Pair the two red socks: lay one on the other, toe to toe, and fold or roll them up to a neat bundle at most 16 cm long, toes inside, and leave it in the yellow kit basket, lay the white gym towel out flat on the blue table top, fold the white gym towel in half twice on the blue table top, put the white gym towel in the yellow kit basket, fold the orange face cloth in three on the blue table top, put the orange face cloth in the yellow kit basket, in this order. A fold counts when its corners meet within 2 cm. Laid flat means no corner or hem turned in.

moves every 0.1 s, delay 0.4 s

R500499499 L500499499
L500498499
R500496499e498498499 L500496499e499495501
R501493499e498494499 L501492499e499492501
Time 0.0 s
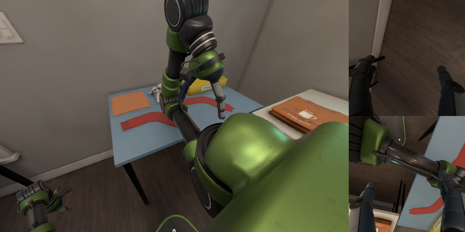C540 R522549326500600500426500567126t500425646i512574647m488574647e499573366 L336705303464588532565548441126t500575645i512426647m488426647e408634239 E452540

R501488498e499490499 L501488499e499487501
R501484498e499486499 L501484500e499483501
R500480498e498482499 L500481500e499479501
R500477499e498479499 L500477500e499476501
R500473499e498475499 L500473499e499475501
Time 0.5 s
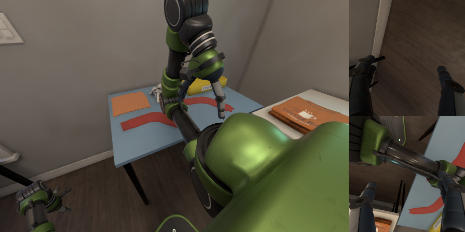C540 R522549326500600500425500567126t500425646i512574647m488574647e499573366 L336705303464588532565548441126t500575645i512426647m488426647e408634239 E452540

R501470499e498472500 L500469499e500475500
R501470499e498472500 L501470499e500475500
R501473499e498475499 L501472499e499474501
R500474499e498476499 L501473499e499473501
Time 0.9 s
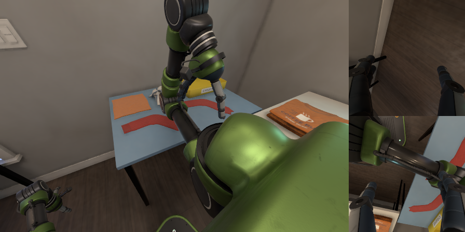C540 R522549326500600500425500567126t500425646i512574647m488574647e499572366 L336705303464588532565548441126t500575645i512426647m488426647e408633239 E452540

R500474499e498476499 L500474499e499472501
R500474498e498476499 L500474499e499472501
R500473498e498475499 L500474499e499472501
R500473498e498475499 L500472499e499472501
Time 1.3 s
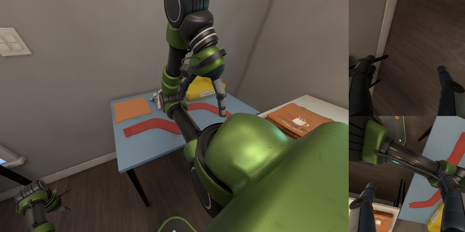C540 R522547326500600500425500567126t500425646i512574647m488574647e499571367 L336704303464588532565548441126t500575645i512426647m488426647e408635239 E452540

R501474499e498476499 L500473499e499472501
R501474499e498476499 L500473499e499472501
R501474499e498477499 L501474499e499472501
R500473498e498475499 L501473500e499472501
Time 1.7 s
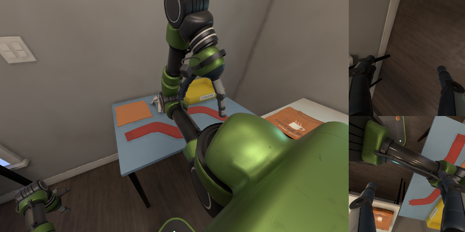C540 R522548326500600500425500567126t500425646i512574647m488574647e499572366 L336704303464588532565548441126t500575645i512426647m488426647e408635238 E452540

R500473498e498475499 L501473500e499472501
R500474498e498476499 L500474499e498472501
R501473499e498475499 L500472499e499472501
R501473499e498475499 L500473499e499472501
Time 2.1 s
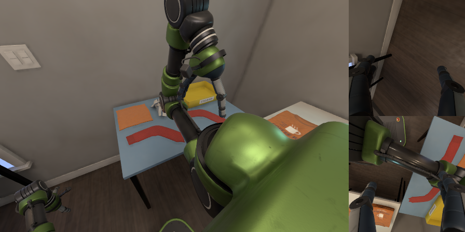C540 R522548326500600500425500567126t500425646i512574647m488574647e499571366 L336704303464588532565548441126t500575645i512426647m488426647e408633238 E452540

R501473499e498475499 L501473499e499472501
R500474498e498476499 L501474499e499472501
R500475498e498477499 L501474499e499472501
R500473498e498475499 L500473499e498472501
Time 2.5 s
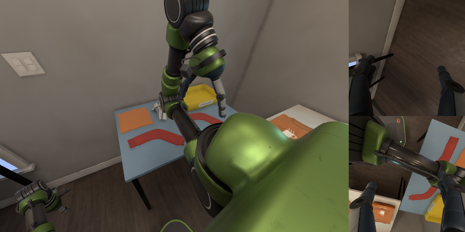C540 R522548326500600500425500567126t500425646i512574647m488574647e499572366 L336704303464588532565548441126t500575645i512426647m488426647e408635238 E452540

R501473499e498475499 L500473499e498472501
R501473499e498476499 L500473499e498472501
R501473499e498475499 L500472499e499472501
R500474498e498476499 L500473499e499472501
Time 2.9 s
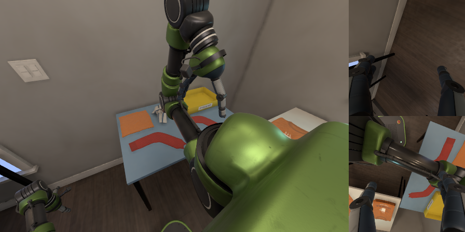C540 R522548326500600500425500567126t500425646i512574647m488574647e499571366 L336704303464588532565548441126t500575645i512426647m488426647e408634238 E452540

R500475498e498477499 L501474499e498472501
R500474498e498476499 L501474499e499472501
R500473499e498475499 L501473499e499472501
R501472499e498475499 L500473499e498472501
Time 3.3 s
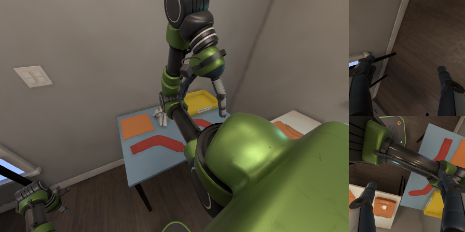C540 R522547326500600500425500567126t500425646i512574647m488574647e499570366 L336703303464588532565548441126t500575645i512426647m488426647e408633238 E452540

R501473498e498475499 L500473499e498472501
R501474498e498476499 L500474499e498472501
R500475498e498477499 L501474499e498472501
R500474498e498476499 L501473499e499472501
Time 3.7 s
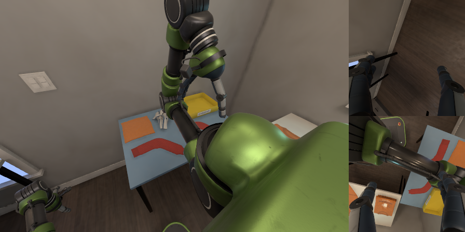C540 R522548326500600500425500567126t500425646i512574647m488574647e499571366 L336704303464588532565548441126t500575645i512426647m488426647e408634238 E452540

R500473498e498476499 L501473499e499472501
R501473498e498475499 L500473499e498472501
R501474499e498476499 L500474499e498472501
R501475499e498477499 L500474499e498472501
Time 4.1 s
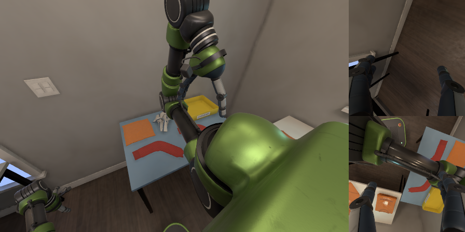C540 R522548326500600500425500567126t500425646i512574647m488574647e499572366 L336704303464588532565548441126t500575645i512426647m488426647e408635238 E452540

R500475499e498478499 L500475499e498472501
R500477498e498479499 L501476499e498472502
R500480498e498482499 L501479499e498471502
R501483498e498486499 L501483499e498476502
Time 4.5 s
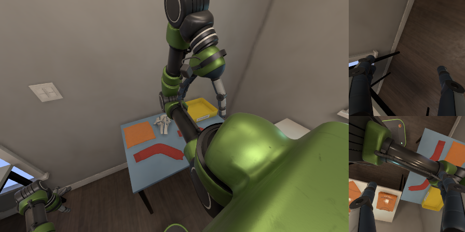C540 R522548326500600500425500567126t500425646i512574647m488574647e499571366 L336704303464588532565548441126t500575645i512426647m488426647e408634238 E452540

R501487498e498490499 L500488499e498482502
L500492498e498490501
hold
R500498499
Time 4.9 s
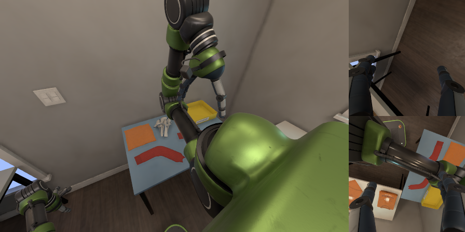C540 R522548326500600500425500567126t500425646i512574647m488574647e499573366 L336704303464588532565548441126t500575645i512426647m488426647e408634238 E452540

hold
hold
hold
R501497498 L501497499
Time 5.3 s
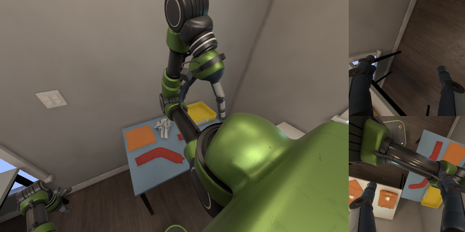C540 R522550326500600500425500567126t500425646i512574647m488574647e499574366 L336705303464588532565548441126t500575645i512426647m488426647e408634238 E452540

R501492498e498494499 L501492499e498490502
R500483498e497485499 L501483499e498481502
R500474498e497476499 L500474499e498474502
R501468498e497471499 L501468499e499473501
R501469498e498472499 L501469499e499473501
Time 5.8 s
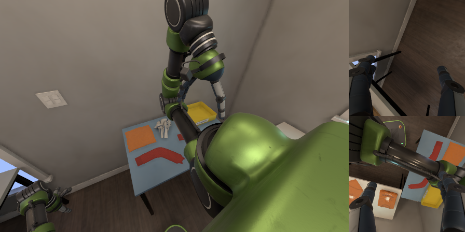C540 R522549326500600500425500567126t500425646i512574647m488574647e499573366 L336705303464588532565548441126t500575645i512426647m488426647e408634238 E452540

R501471498e498473499 L501471499e499473501
R500475498e497477499 L500474499e498472502
R500481498e497483498 L500480499e497471502
Le497479502
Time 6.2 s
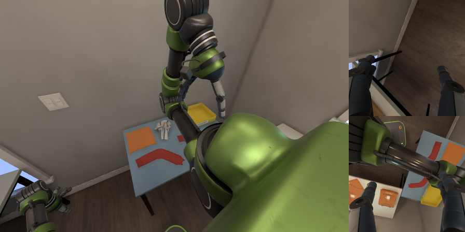C540 R522548326500600500425500567126t500425646i512574647m488574647e499572366 L336704303464588532565548441126t500575645i512426647m488426647e408635238 E452540

hold
hold
hold
hold
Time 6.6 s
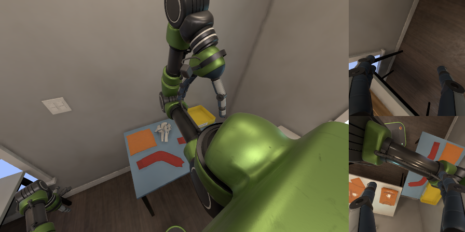C540 R522549326500600500425500567126t500425646i512574647m488574647e499572366 L336705303464588532565548441126t500575645i512426647m488426647e408634238 E452540

E512505
E538515
E572529
E602541
E618547
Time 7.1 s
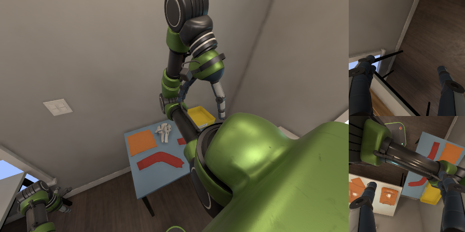C540 R522549326500600500425500567126t500425646i512574647m488574647e499574366 L336705303464588532565548441126t500575645i512426647m488426647e408634238 E452540

E615546
E593537
E559524
hold
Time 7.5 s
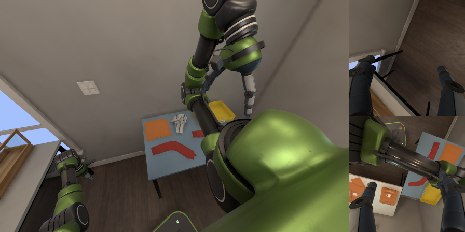C545 R544547320500600500444500583126t500425646i512574647m488574647e532571364 L358703342473588539549548427126t500575645i512426647m488426647e413632262 E465545

hold
hold
hold
hold
